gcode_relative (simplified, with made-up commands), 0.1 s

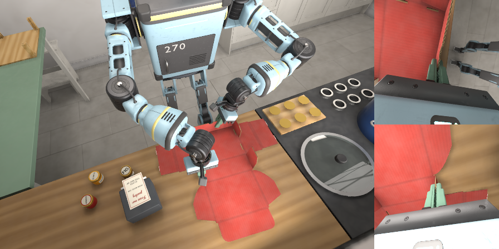R 617 -87 898, 9 -2 -100, 1 -100 2, 2. L 409 51 889, 1 -35 -94, -100 0 -1, 3. Base. Camera 866 -160 1629, -55 9 -83, 25 97 -6

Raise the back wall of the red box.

T1 G91 G1 X-2.6 Y-0.4 Z1.4 A-0.1 B-0.6 C-0.2 S0.0
T2 G91 G1 X0.0 Y0.0 Z0.0 A0.0 B0.0 C0.0 S0.3
